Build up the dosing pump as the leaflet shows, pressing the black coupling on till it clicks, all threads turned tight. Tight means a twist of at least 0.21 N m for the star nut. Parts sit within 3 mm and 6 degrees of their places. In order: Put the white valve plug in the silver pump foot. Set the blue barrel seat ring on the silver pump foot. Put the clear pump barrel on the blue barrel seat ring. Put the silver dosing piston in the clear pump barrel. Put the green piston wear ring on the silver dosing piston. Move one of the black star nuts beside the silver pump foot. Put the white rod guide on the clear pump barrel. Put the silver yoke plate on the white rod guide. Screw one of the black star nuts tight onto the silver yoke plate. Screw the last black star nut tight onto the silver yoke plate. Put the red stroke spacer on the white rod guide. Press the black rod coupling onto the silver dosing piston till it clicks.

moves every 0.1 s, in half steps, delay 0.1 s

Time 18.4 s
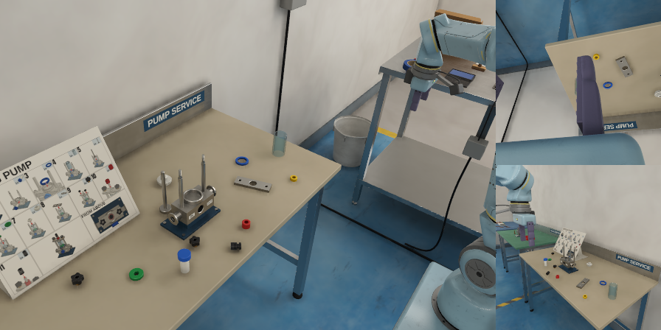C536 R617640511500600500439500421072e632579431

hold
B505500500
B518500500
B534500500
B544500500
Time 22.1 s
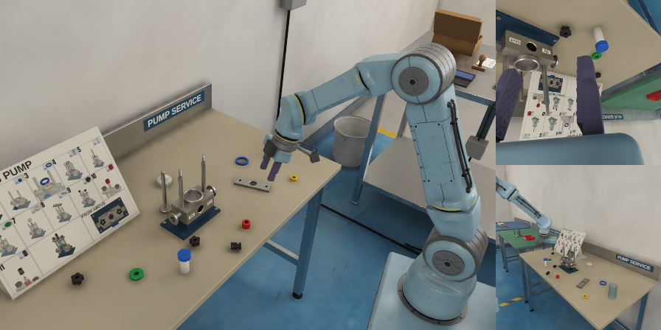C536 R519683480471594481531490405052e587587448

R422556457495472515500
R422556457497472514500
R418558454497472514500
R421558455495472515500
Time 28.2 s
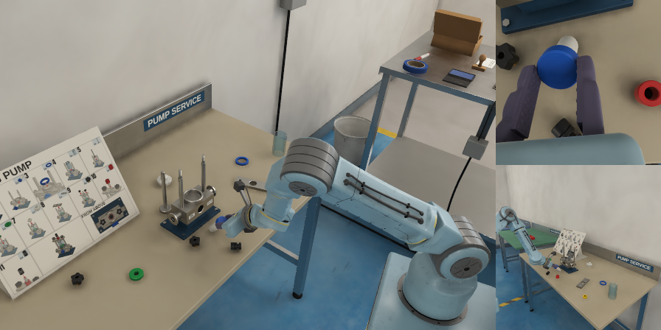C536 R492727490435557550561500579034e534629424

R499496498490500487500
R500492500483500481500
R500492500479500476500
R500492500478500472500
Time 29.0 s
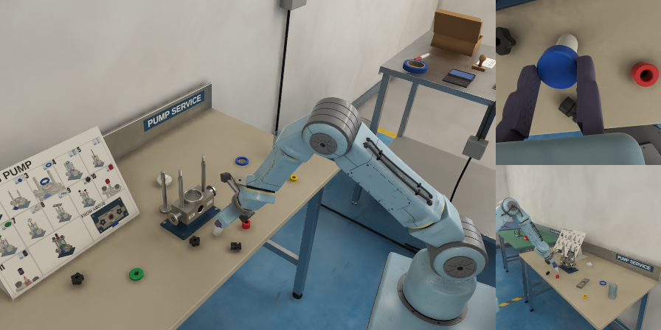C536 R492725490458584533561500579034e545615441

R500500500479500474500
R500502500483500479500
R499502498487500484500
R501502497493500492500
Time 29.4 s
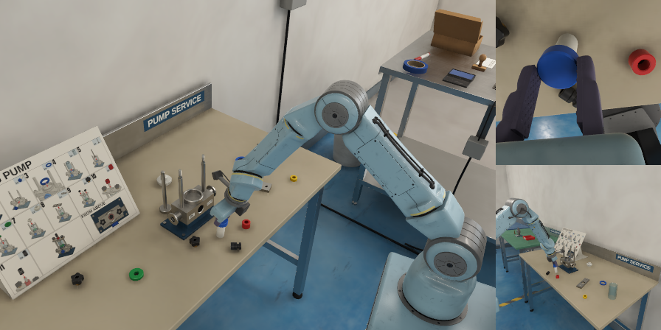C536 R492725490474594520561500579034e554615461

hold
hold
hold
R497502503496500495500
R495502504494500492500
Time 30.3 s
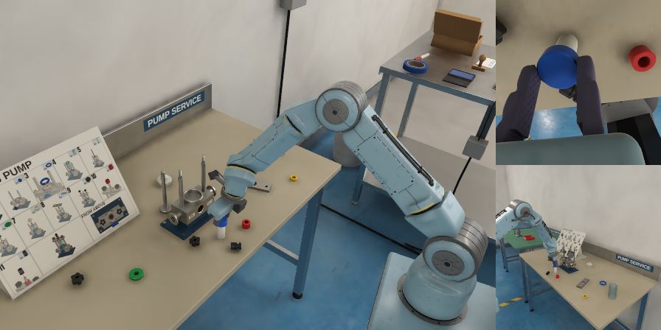C536 R492726491480597516561500579034e556617467

R503500503503500503500
R504500505507500508500
R501500502514500518500
R498502501520500527500
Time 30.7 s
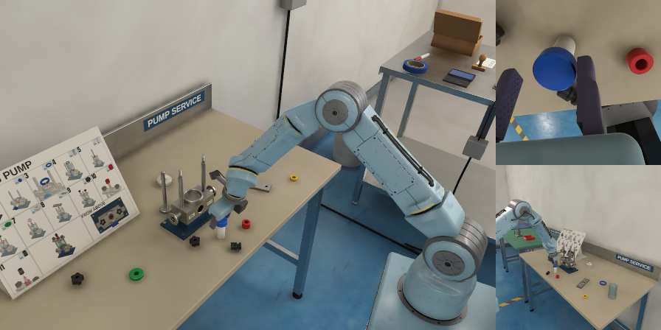C536 R492726491477596518561499579052e555617466

R499502498520500528500
R500500500520500527500e450506393
R499498503521500526500
R499498503525502529500e449532398
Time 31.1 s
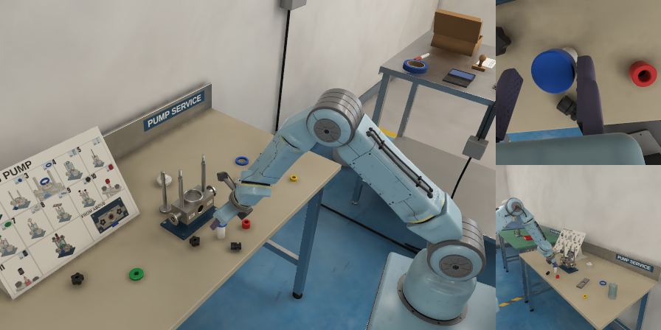C536 R492726491459586530561501579052e547615447

R499498503526502531500
R500496504526500531500
R501496502524500527500
R500498500519500520500
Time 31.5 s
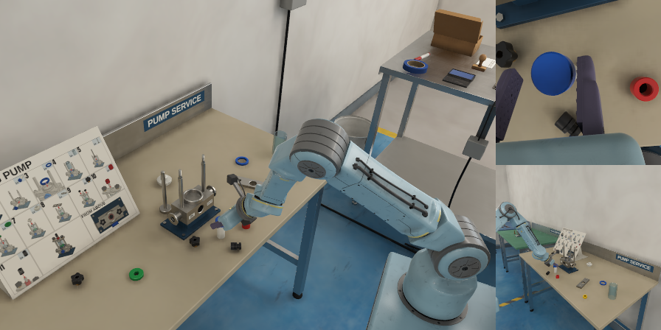C536 R492726492442568544561501579052e538623428

R500500500512500513500
hold
hold
hold
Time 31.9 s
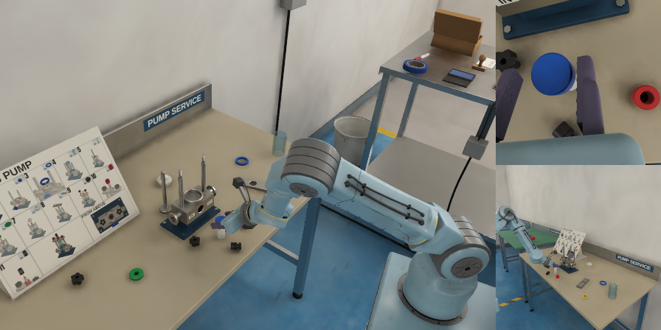C536 R492725492436558550561500579052e534628423

hold
R498502496500502500500
R498504494500506500500
R498504494500506500500
R500502496500506500500
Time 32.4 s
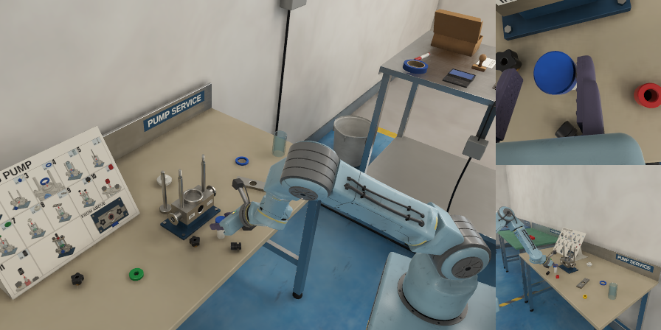C536 R491726491437558552563500577052e534629421

hold
R499502498500502500473
hold
R497500499
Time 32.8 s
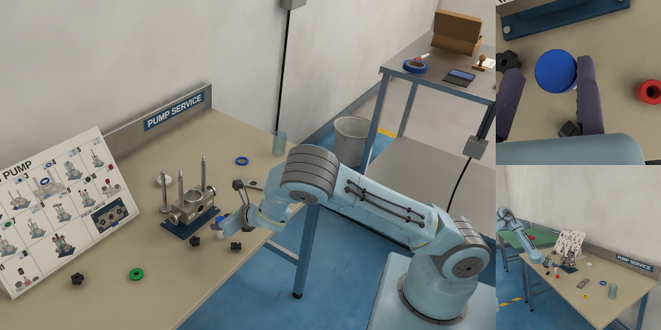C536 R491726490438558553565500576044e534629420

hold
R499500498
hold
hold
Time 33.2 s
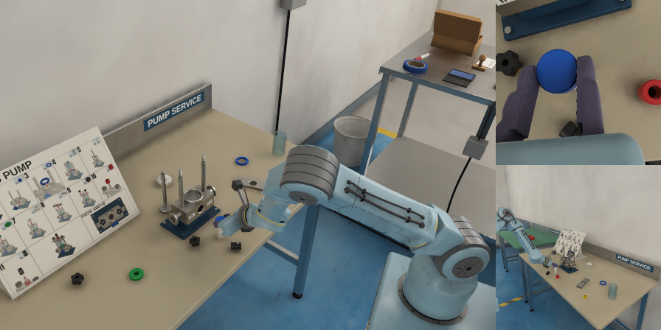C536 R491726490438558553565500576034e533630419

R500490500
R500480500499502503500
R502476499492510507500
R499478498486520512500
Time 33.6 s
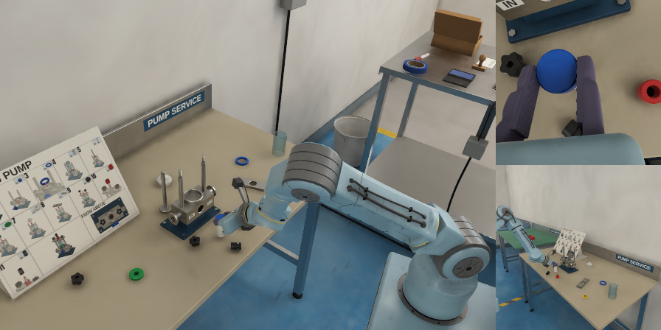C536 R491724490438557553566502575034e534628419

R499486498478530520500
R500496496471538525500
R500502496468542526500
R500504494466544527500
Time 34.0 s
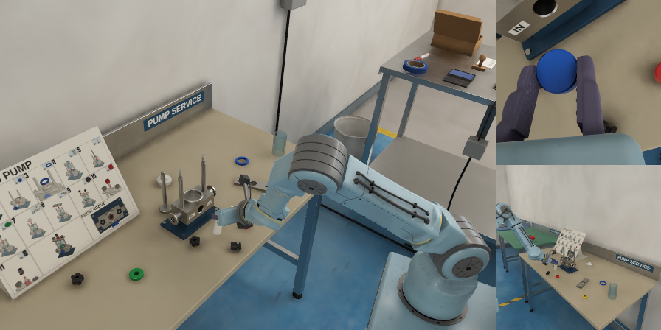C536 R491721490442558557578521559034e537624420

R500504494466544527500
R500504496466544529500
R500504496466544529500e508488519
R500506496468544526500
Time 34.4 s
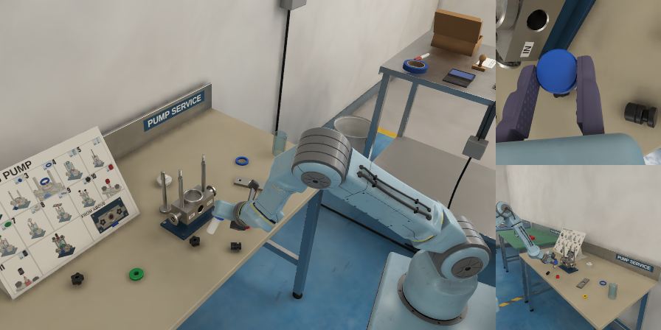C536 R491722488449562559584552516034e538621422

R500504494468544526500
R499504492466544529500
R500504494466544529500
R500506496466544527500
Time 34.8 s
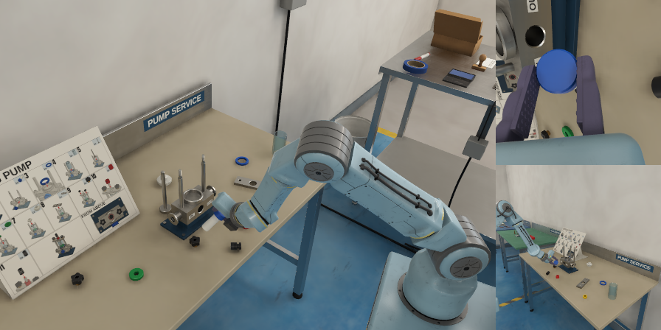C536 R491723487455568559569568475034e540619425

R500506494466544527500
R500504494468542528500
R499504492468542528500
R499504492466544527500e515488537
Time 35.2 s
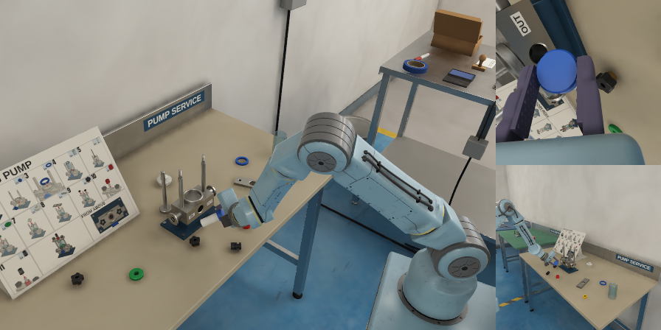C536 R491724485459573555541568439034e542617429

R499504492466544527500e515490541
R500506494466544529500e515490541
R497504493466544529500
R497504493466542527500
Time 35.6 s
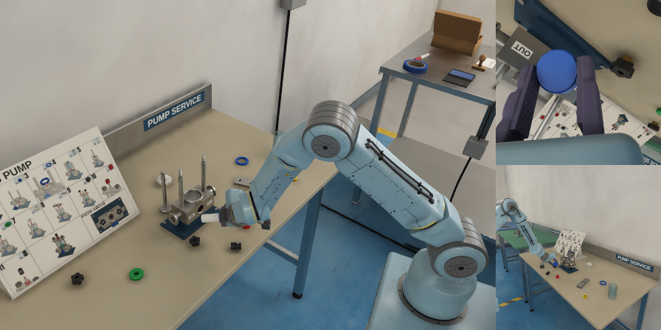C536 R491726484461578548503554416034e544615437

R497504493466542527500
R497504493466542529500
R497504493466544529500
R498504494468542526500
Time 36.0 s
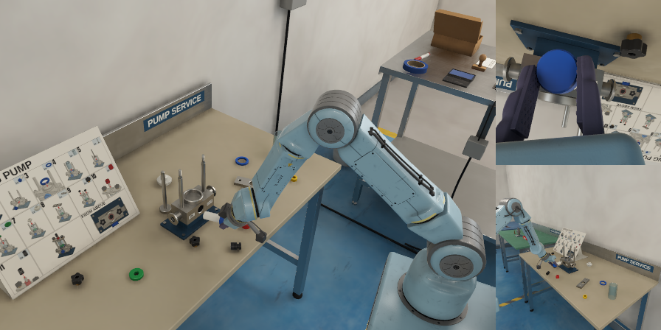C536 R490727482458581540465527410034e548614447

R492502497470536523500
R490502502477528518500
R489502505486518512500
R489502505494508507500
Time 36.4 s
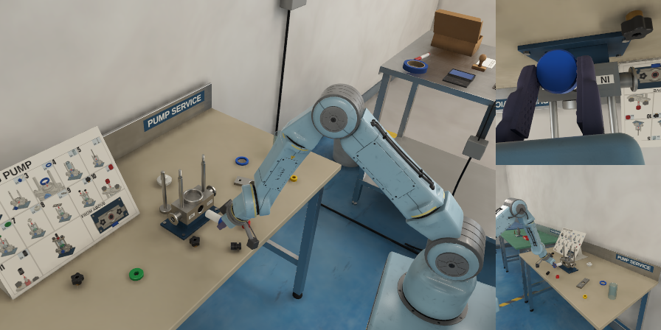C536 R488727482455582535441502419034e552615457

R493500505
hold
R500498500500500500500
hold
R498500501
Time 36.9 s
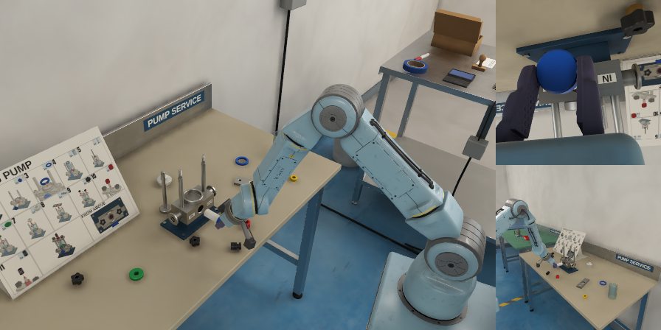C536 R487727483454582535440500420034e552616459

R493500505
R489500509
R485498511
R482498514
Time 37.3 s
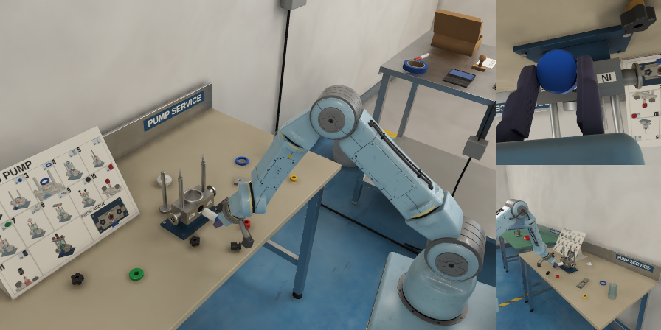C536 R485727484454582535440500420034e551616458

R484498513
R487500510
R490500508
R493500505
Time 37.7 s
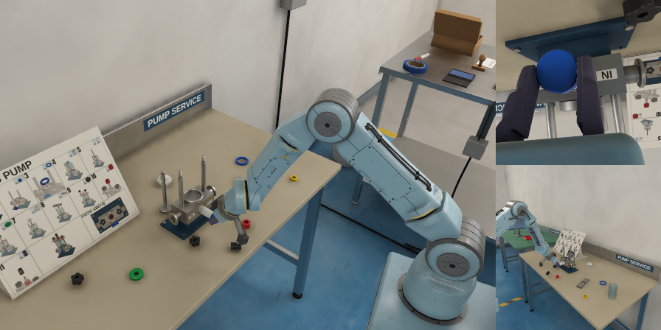C536 R482727486454582534440500420034e549617457

R493500505503500501500
hold
hold
hold
R490500508
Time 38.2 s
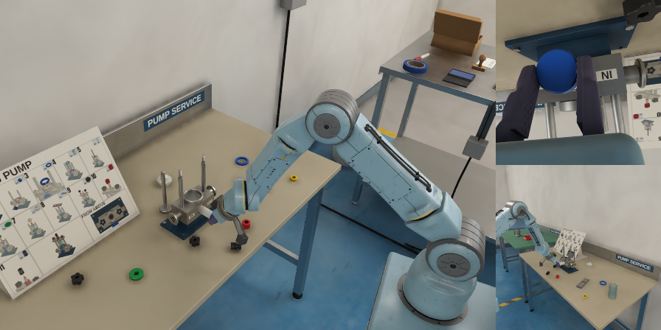C536 R482727486454582535439500421034e549618456

R482500514
R474500521e491512499
R469500526
R466500529
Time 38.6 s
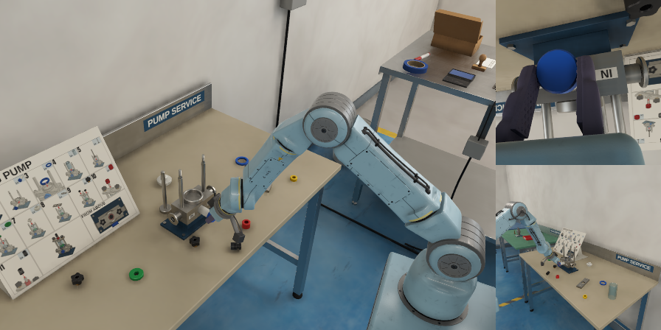C536 R479727488454582535439500421034e547619455

R466500529
R469500526
R473500524
R476500521
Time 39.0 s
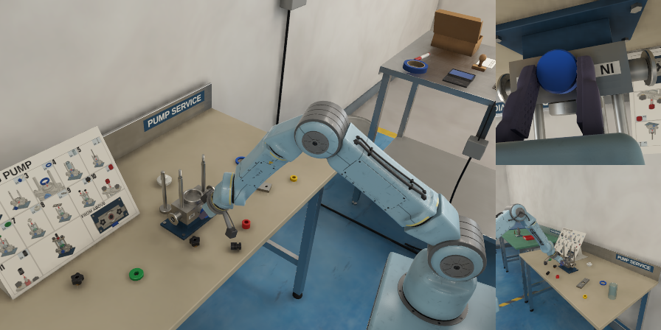C536 R474727492454582535439500421034e543622450

R478500520
R481500517
R483500516
hold
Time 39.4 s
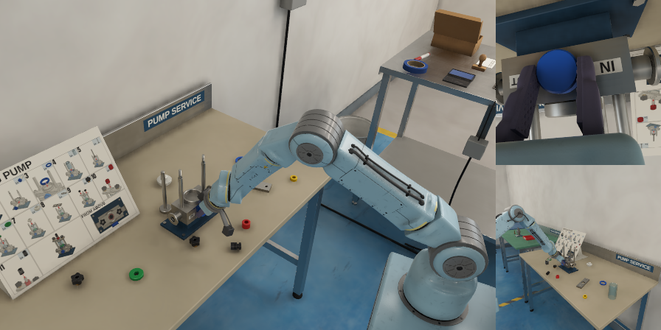C536 R472727494454582535439500421034e540625445

hold
R492500507
R499500503
R501500502
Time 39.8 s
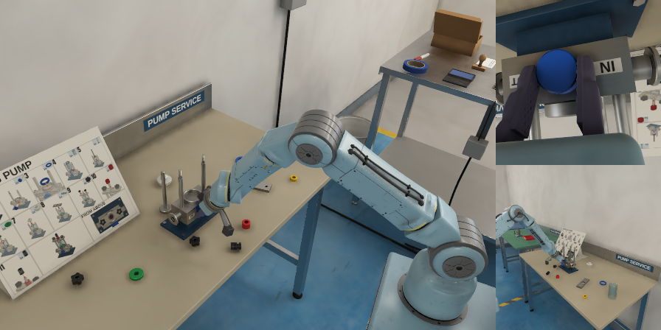C536 R472727494454582535439500421034e540625445

hold
hold
R499500503500500500511
hold
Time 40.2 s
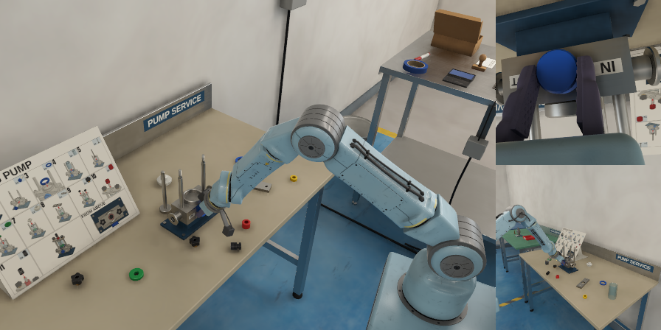C536 R472727494454581535440500420034e541624449

hold
hold
R502498499
R505496496
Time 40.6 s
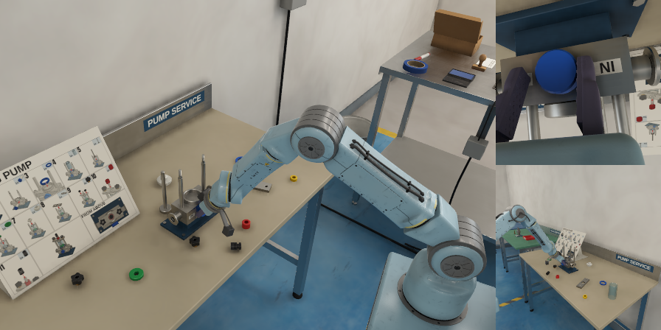C536 R472727494454582535440500420045e541624448

R510492492500498500500
R522482491502492495500
R536474498505482487500
R554474517510468477500
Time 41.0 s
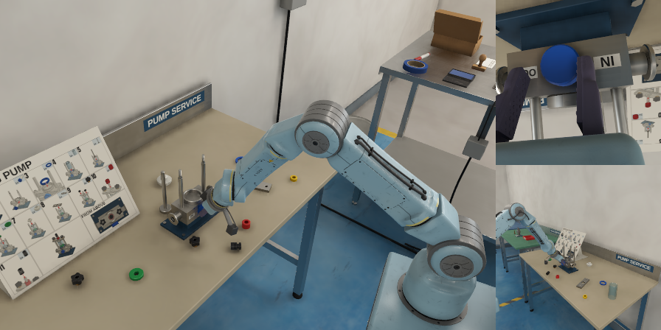C536 R474725493454582534442501419045e543621449

R567484537511458469500
R568494556512452467500
R560500568514448466500e505504524
R539502584513448464500e488526522
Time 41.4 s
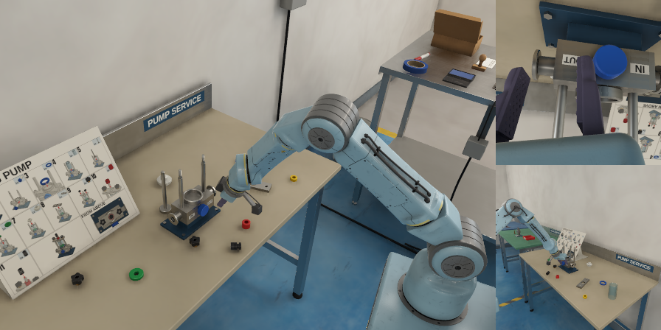C536 R489721502464589529475520405045e546617447

R511502591513448464521
R498504600515448463500
R499506602514450466500
R510510604514450466500
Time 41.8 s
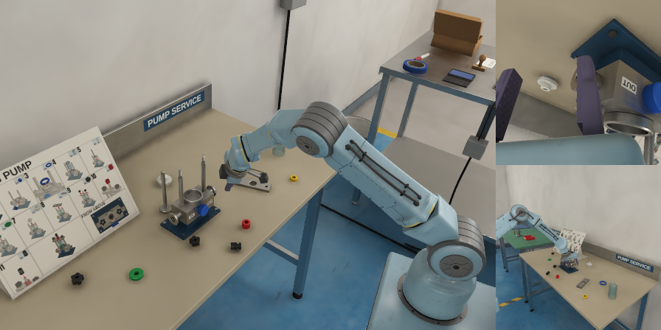C536 R492722522478594527520532407058e543625454

R523516603514450466500
R533518601516448465500
R537518601516448465500
R539518601514448466500e508558557
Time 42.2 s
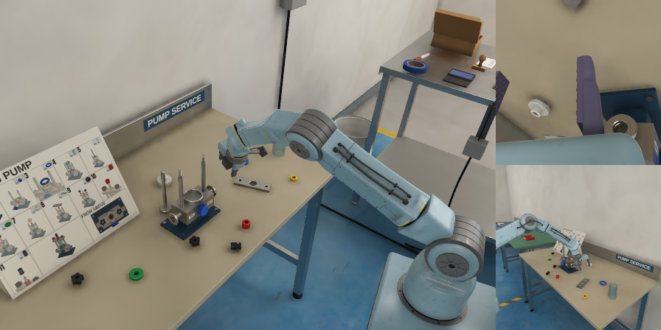C536 R497725544492594532561530427066e542637468

R540520603513448464500
R539520601514448466500
R539518601514450466500
R534518594515452468500
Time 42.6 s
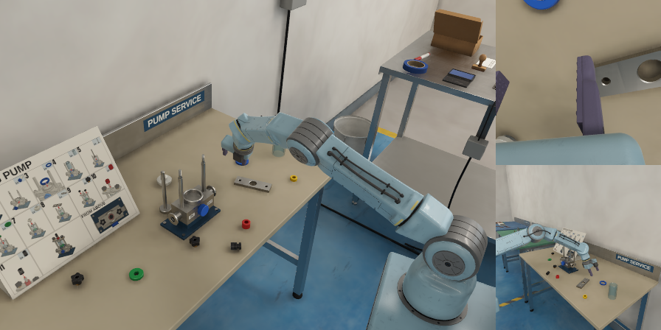C536 R506729567502591541590516459066e545650481

R528520579513460473500
R520516554508472482500
R511512532504484490500
R503506514
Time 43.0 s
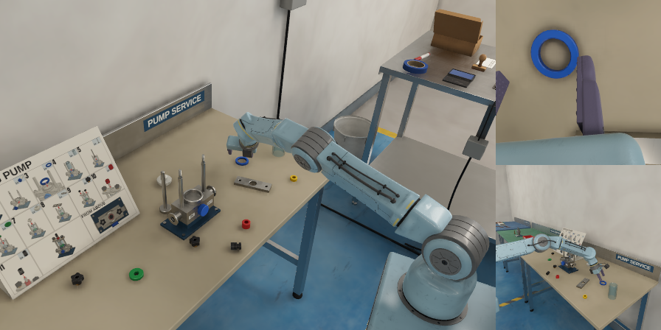C536 R511732581507587549599501485066e550664491

R502502504502498499500
hold
hold
R498508501
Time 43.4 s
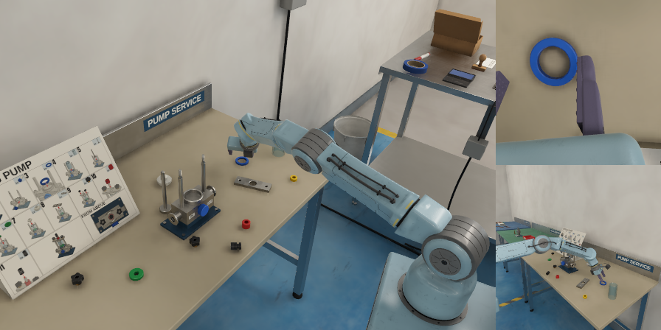C536 R511733582507587550599500486066e551665492

R497518503
R500528504
R500530504
R499522503
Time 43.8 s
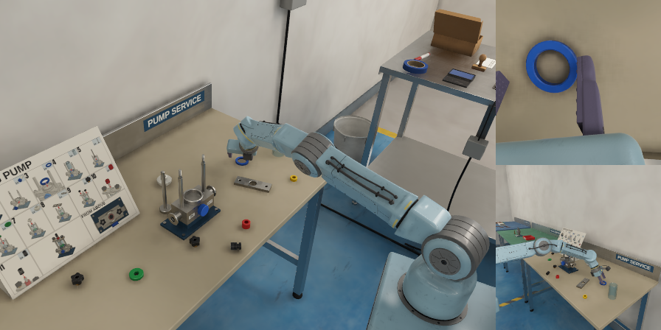C536 R511736583507587550599500486066e551669493

R499514503500500500473
R499502503
hold
R498500501
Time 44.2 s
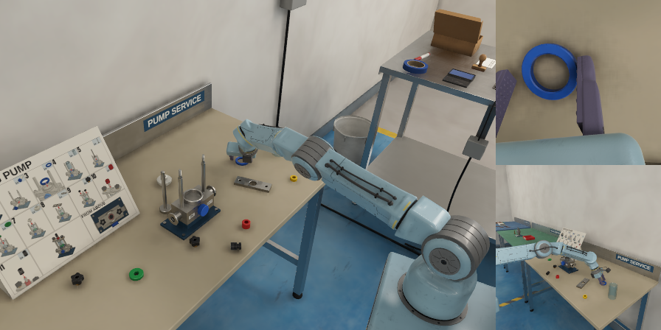C536 R511740584507587550599500486052e552672494

hold
hold
hold
hold
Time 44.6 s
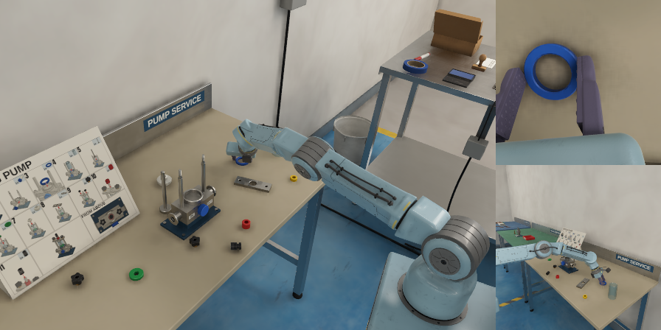C536 R511740584507587550599500486048e552673494

hold
R501496497
R506492493
R516488487
R530488477
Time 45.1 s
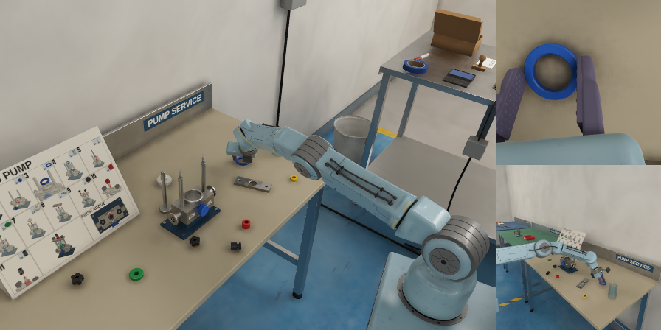C536 R511739583507587550599500486047e551671494

R540492466
R548496459
R553498456
R552500457e498442473
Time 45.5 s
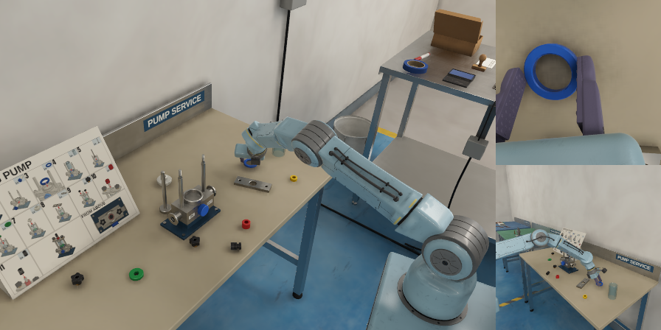C536 R520737577507586550599500487047e550655488

R549502462e499454477
R543504467e501464482
R528506478e503480490
R516510487e501494497
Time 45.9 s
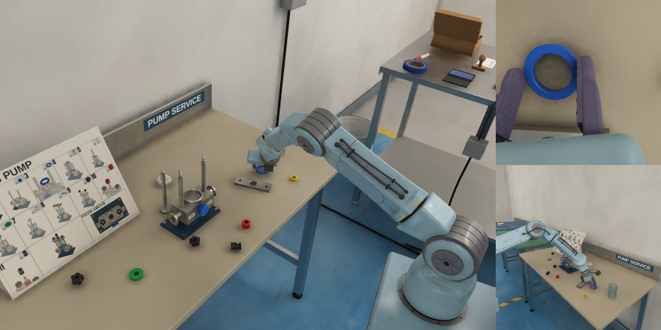C536 R530738568507587550599500487047e550644483

R507510495
R502508499
hold
R500502500501500502511
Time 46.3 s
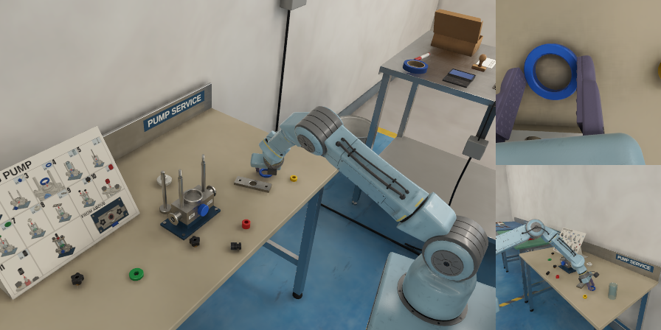C536 R532740567507587549599500486047e550644483

hold
R502500499
hold
hold
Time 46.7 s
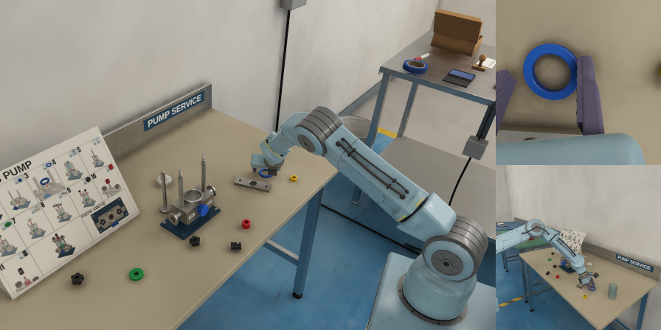C536 R532740567506586550599501486059e550644483

hold
R500494500499500498500
R502488499
R501478497496504502500
R502472495491508504500
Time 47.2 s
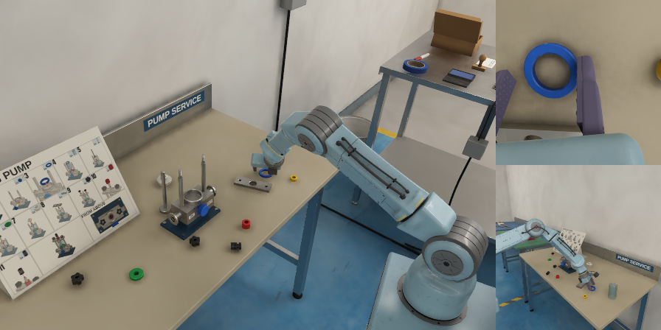C536 R532738567507587550599500486059e550643483

R502474495483516507500
R502482495476524510500
R500490496470530512500
R501494497469534513500
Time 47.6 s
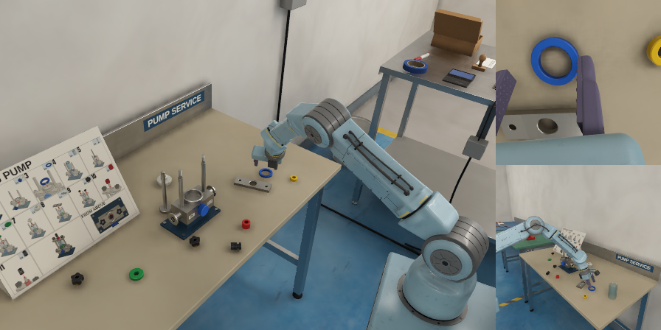C536 R533733565508592538597502475059e555639486

R501496497469534513500e523520534
R501496497469532513507
R499498498471530514500
R500502500474526511500
